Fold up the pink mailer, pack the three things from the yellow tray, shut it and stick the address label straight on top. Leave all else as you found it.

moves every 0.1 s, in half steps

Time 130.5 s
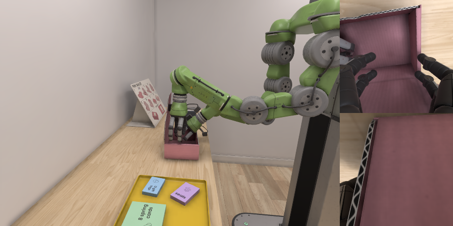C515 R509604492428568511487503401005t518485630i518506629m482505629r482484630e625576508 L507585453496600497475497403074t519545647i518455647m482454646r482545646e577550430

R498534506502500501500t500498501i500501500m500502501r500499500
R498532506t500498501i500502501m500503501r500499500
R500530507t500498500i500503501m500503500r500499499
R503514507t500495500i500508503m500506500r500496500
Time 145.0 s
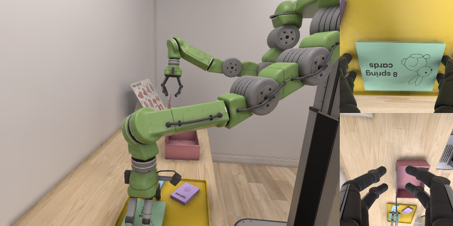C515 R501549511493599486600506495033t518475647i518524646m482525647r482475647e577514508 L482605355500600500487500401126t518584641i518416640m482416641r482585640e554526379

hold
Lt500497502i500502501m500504502r500497502
Lt500491505i500507505m500509505r500492505
Lt500488506i500511507m500513506r500488507
Lt500493503i500511505r500488505
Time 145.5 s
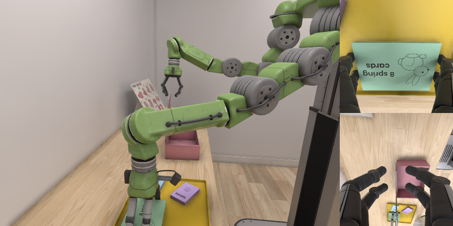C515 R501549511493599486600506495033t518475647i518524646m482525647r482475647e577514508 L482605355500600500487500401126t518577645i518421644m482422644r482579644e554526379

L503498502t500502498i500501500m500501500r500498500
Lt500499500i500506502m500507503r500495502
Lt500494502i500511503m500512504r500489504
Li500512504r500487504
Lm500512504r500487504
L504496501
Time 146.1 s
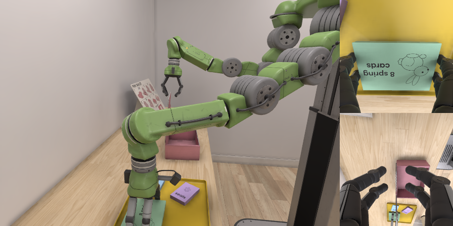C515 R501549511493599486600506495033t518475647i518524646m482525647r482475647e577514508 L482605356500600500487500401126t518576644i518424645m482425645r482577644e554526379

L504490501
L502476501
L502460501
L503444502r500489504
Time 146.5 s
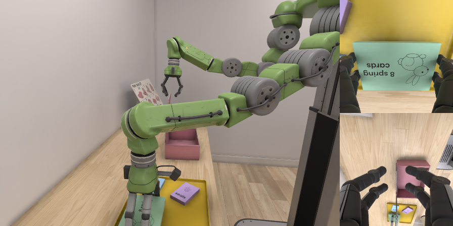C515 R500549510493599486600506495033t518475647i518524646m482525647r482475647e577514508 L482601355500600500487500401126t518576645i518424645m482425645r482576644e555527380

L503438502t500496501i500509503m500510503
L503458502
hold
hold
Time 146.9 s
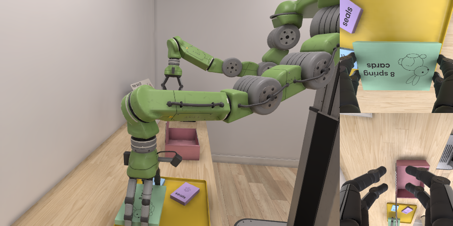C515 R501549511493599486600506495033t518475647i518524646m482525647r482475647e577514508 L482592356500600500487500401126t518576644i518425645m482425645r482577644e556526380

Lt500495502
Lr500488504
hold
L507490515
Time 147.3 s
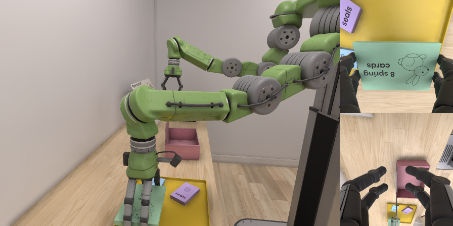C515 R501549511493599486600506495033t518475647i518524646m482525647r482475647e577514508 L482593356500600500487500401126t518576644i518425645m482425645r482577644e556526380

L515482537
L519476560500498500500
L523472575
L525468586
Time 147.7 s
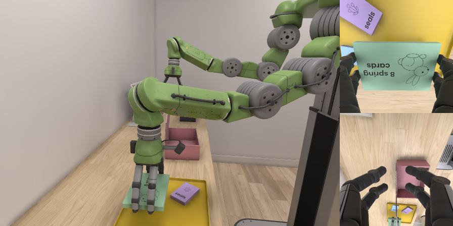C515 R501549510493599486600506495033t518475647i518524646m482525647r482475647e577513508 L485588367500600499488499401126t518576644i518425645m482425645r482577644e561531386

L528468593t500496502i500507503m500508503r500490504
L533466593501498498500t500497502m500507503r500491504
L540468589t500496502i500508503m500508503r500489504
L553472585500498500500t500495502i500509503m500510504r500488504
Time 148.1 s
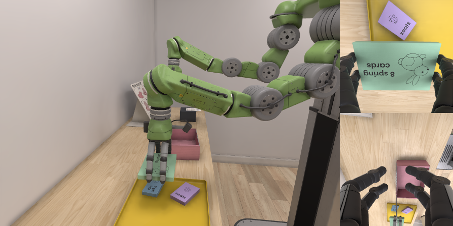C515 R501549511494599486600506495033t518475647i518524646m482525647r482475647e577513508 L491582385500600499489499401126t518577645i518424645m482425645r482577644e568535395

L566478577
L572482572501498498500
L573484573502496497500
L559488580
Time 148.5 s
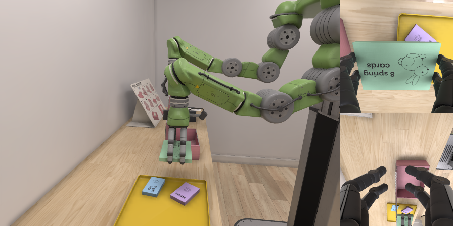C515 R501549511494599486600506495033t518475647i518524646m482525647r482475647e577513508 L507577404499600499491499400126t518576645i518424645m482425645r482577644e581539402

L536494591501498498500
L519498599
L511500600i500510503
L507500602
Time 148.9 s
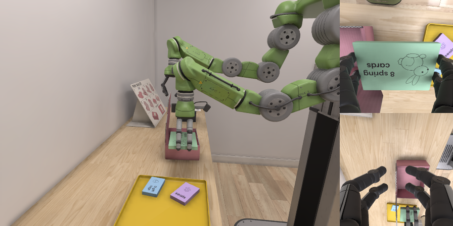C515 R501549511493599486600506495033t518475647i518524646m482525647r482475647e577513508 L511577422500600499492499400126t518576645i518424645m482425645r482577644e583540409

L507498602
L508496601i500509503
L508496601502498501500
L505498601
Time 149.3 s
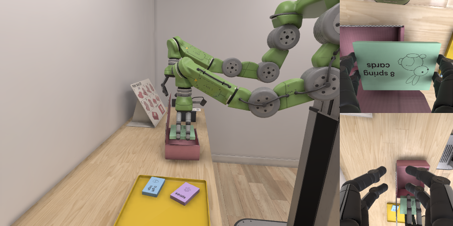C515 R501549511493599486600506495033t518475647i518524646m482525647r482475647e577514508 L512577447500600499493499400126t518576645i518425645m482425645r482577644e580539419

L505500601
L505518587
L505550562
L504574537
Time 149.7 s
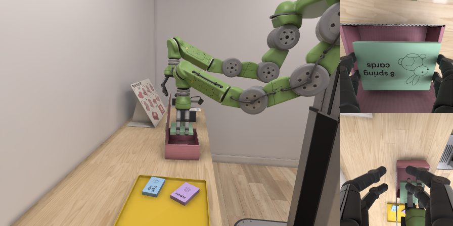C515 R501549511493599486600506495033t518475647i518524646m482525647r482475647e577514508 L513580465500600499493499400126t518576645i518425645m482425645r482577644e577540428

L502582514
L501576498
L502564494
L502550494502498501500
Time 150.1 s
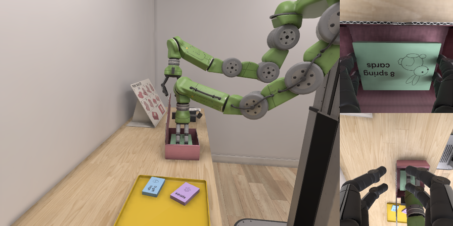C515 R501549511493599486600506495033t518475647i518524646m482525647r482475647e577514508 L513599469500600499493499400126t518576645i518425645m482425645r482577644e578545428

L501536496
L500522497
hold
hold
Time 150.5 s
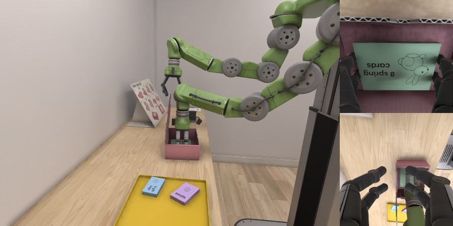C515 R501549511493599486600506495033t518475647i518524646m482525647r482475647e577514508 L513605468500600500494500400126t518576645i518425645m482425645r482577644e578546427

hold
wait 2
R502498497 L502498497
L501500496
R502498497
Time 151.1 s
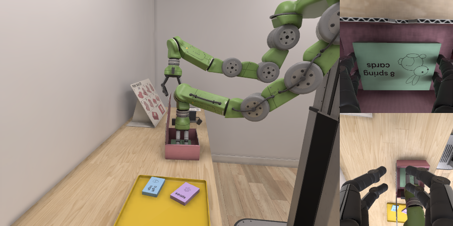C515 R501549511493599486600506495033t518475647i518524646m482525647r482475647e577514508 L513605468500600500494500400126t518576645i518425645m482425645r482577644e579546427

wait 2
L501498498t500497501i500508503m500508503r500490504
Lt500499500i500503501m500503501r500496501
Lt500501500i500499500m500499500r500501500
Lt500501500r500501499
Lt500501500i500498500m500498500r500501499
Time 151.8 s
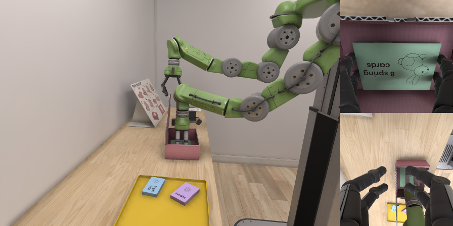C515 R501549511493599486600506495033t518475647i518524646m482525647r482475647e577514508 L513605468500600500494500400126t518579644i518422644m482422645r482579643e579546427

Lt500502499i500498500m500498499r500502498
Lt500505497i500495498m500495497r500505497
Lt500506496i500494496m500494496r500509495
Lt500503498i500496497m500496497r500507496
Lr500503498
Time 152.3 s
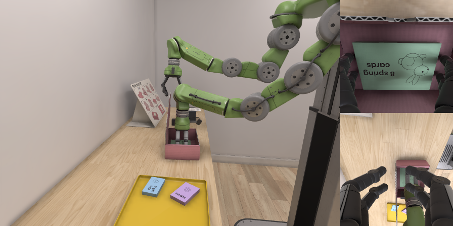C515 R501549511493599486600506495033t518475647i518524646m482525647r482475647e577514508 L513605468500600500494500400126t518584641i518417642m482418642r482585640e579546427

Lr500499501
L501486498r500497502
L501472498i500501500r500497502
L501460498
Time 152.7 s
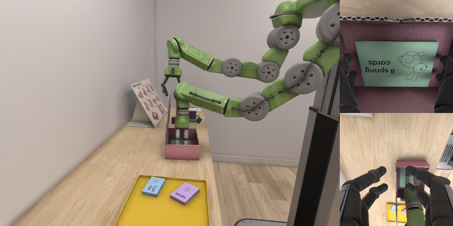C515 R501549511493599486600506495033t518475647i518524646m482525647r482475647e577514508 L513602468500600500494500400126t518584641i518417641m482417641r482584640e578546427

L504452498r500498501
L503442500r500499501
L503440500
L501442498
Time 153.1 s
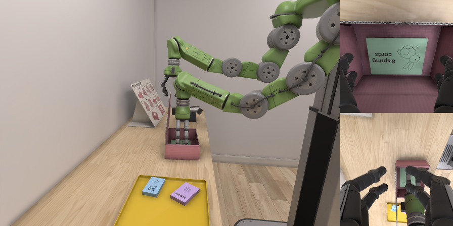C515 R501549511493599486600506495033t518475647i518524646m482525647r482475647e577514508 L513590468499600500494500400126t518583641i518417641m482417641r482583641e577543428

L501450498
L501468498
hold
hold
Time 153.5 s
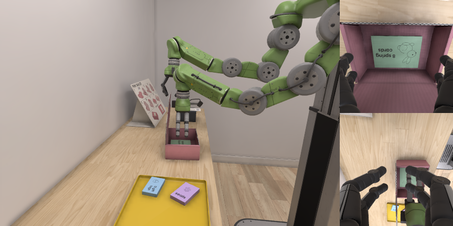C515 R501549511493599486600506495033t518475647i518524646m482525647r482475647e577514508 L513583468500600500494500400126t518583641i518417641m482417641r482583641e576541428

hold
L503500475500494500500t500495503i500503502m500504503r500495503
L501500450500486500500t500489505i500508505m500510505r500489505
L500502430500478500500t500488505i500510505m500511505r500488505
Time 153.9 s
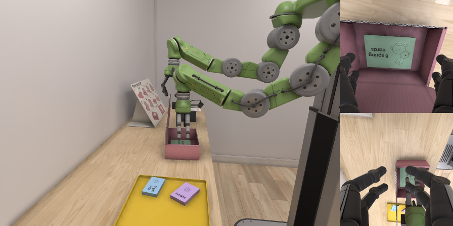C515 R501549511493599486600506495033t518475647i518524646m482525647r482475647e577514508 L513584463500600500499500400126t518579644i518420643m482420643r482579644e577542426

L499502417500474500500t500491503i500510504m500511503r500489503
L499504407500470500500i500510502m500509502r500490501
L499502400500468500500t500497500i500512501m500512501r500488500
L499502397498468499500t500497500i500512500m500513500r500488500
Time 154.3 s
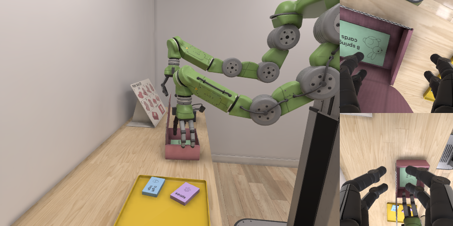C515 R501549510493599486600506495033t518475647i518524646m482525647r482475647e577514508 L512584440500600500524500403117t518569647i518436647m482436647r482562647e581546416

L499504397498468499500t500494500i500511500m500511500r500488500
Re497502500 L499504397500466500500t500490500i500511500m500511500r500488500e513502460
L499504397500466500500t500490500i500512500m500512500r500488500
L499502397497468500500t500491500i500511500m500511500r500495500
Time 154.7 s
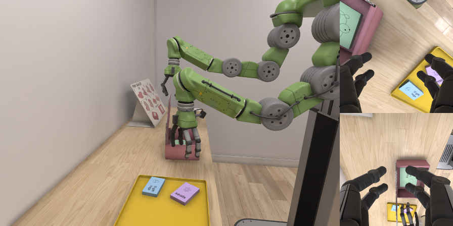C515 R501549511493599486600506495033t518475647i518524646m482525647r482475647e577514508 L512585420500600501545501411095t518559647i518448647m482448647r482549647e584547407

L500504398497468500500t500492500i500505500m500505500r500495500
L500502398498466499500t500491500i500504500m500503500
L499504400498468499500t500491500
L500502410499472502500t500499500i500507500m500507500r500494500
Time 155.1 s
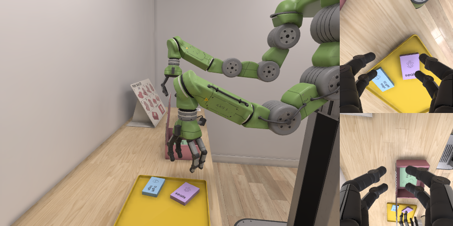C515 R501549510493599486600506495033t518475647i518524646m482525647r482475647e577514508 L512586398500600500566500424077t518548647i518454647m482455647r482545647e585548400

L499502421499474502500t500501500i500501500m500501500r500499500
L500500434498478499500t500501500
L501500450498484499500t500496500r500502500
L501500474
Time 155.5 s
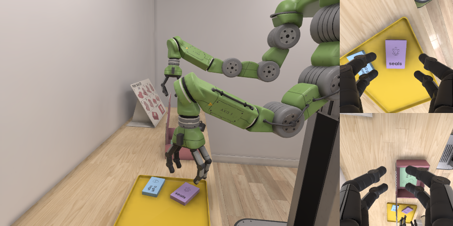C515 R501549510493599486600506495033t518475647i518524646m482525647r482475647e577514508 L511587382500600500578500437074t518547647i518456647m482456647r482544647e584548395

L502498494499498502500
Lr500501500
hold
hold
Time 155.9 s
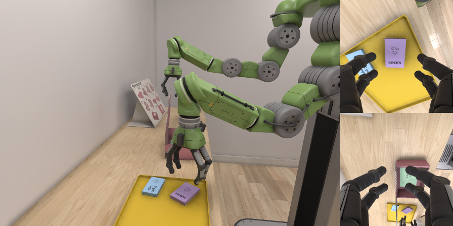C515 R501549510493599486600506495033t518475647i518524646m482525647r482475647e577514508 L511587382500600500578500437073t518545647i518456647m482456647r482544647e584548394

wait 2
L503498502
R503498502
L502498501
hold
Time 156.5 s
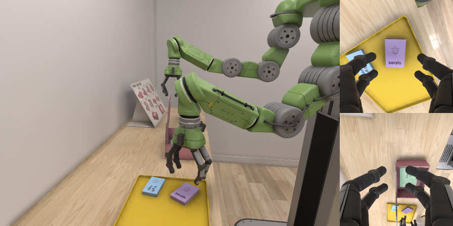C515 R501549511493599486600506495033t518475647i518524646m482525647r482475647e577514508 L511587382500600500578500437073t518545647i518456647m482456647r482544647e584548394

hold
L502512501e496514499
L502528501
L500540503500502500500
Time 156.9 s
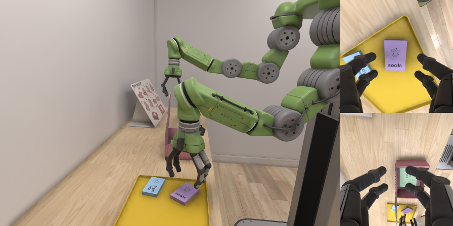C515 R501549511493599486600506495033t518475647i518524646m482525647r482475647e577514508 L511591382500600500578500437073t518545647i518456647m482456647r482544647e584551395

L499544502
L502546501
L502542501
L503534500
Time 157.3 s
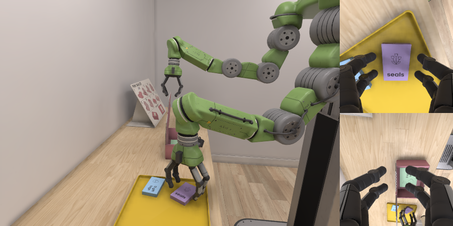C515 R501549511493599486600506495033t518475647i518524646m482525647r482475647e577514508 L511602382500600500577500436073t518545647i518456647m482456647r482544647e585554395

L503522500
L502510501
L502502501
hold
hold
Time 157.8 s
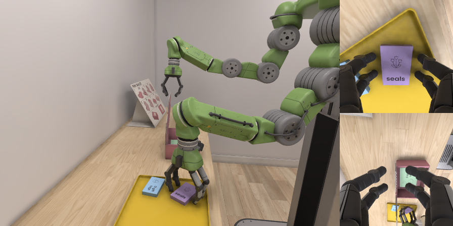C515 R501549511493599486600506495033t518475647i518524646m482525647r482475647e577514508 L511604382500600500577500436073t518545647i518456647m482456647r482544647e586554395

Lt500498500i500503500m500503500r500497500
Lt500492500i500508500m500508500r500492500
Lt500488500i500512500m500512500r500488500
Lt500488500i500512500m500512500r500488500
Lt500499500i500502500m500502500r500498500
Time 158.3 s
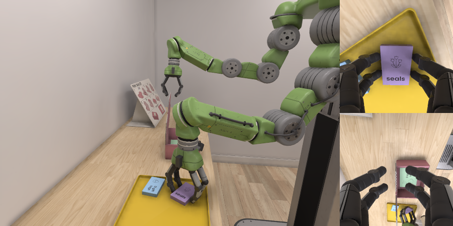C515 R501549511493599486600506495033t518475647i518524646m482525647r482475647e577514508 L511604382500600500577500436053t518534647i518465647m482466647r482535647e586554395

Lt500496499i500507499m500507499r500493499
Lt500492498i500512498m500512498r500488498
Lt500490498i500515497m500515497r500485497
hold
L502494501i500513497m500513497
L502490501
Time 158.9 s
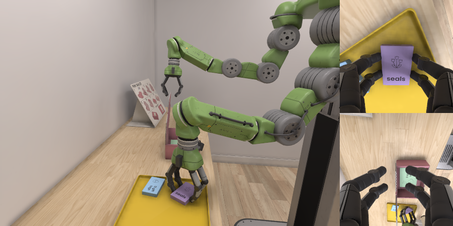C515 R501549511493599486600506495033t518475647i518524646m482525647r482475647e577514508 L511603382500600500577500436050t518534647i518467646m482467647r482534647e586554395

L503478500
L503464500
L502448501
L502440501
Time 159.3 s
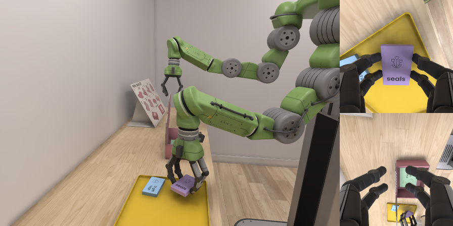C515 R501549511493599486600506495033t518475647i518524646m482525647r482475647e577514508 L511596382500600500577500436050t518534647i518467646m482467647r482534647e585553395

L502460501
hold
hold
hold
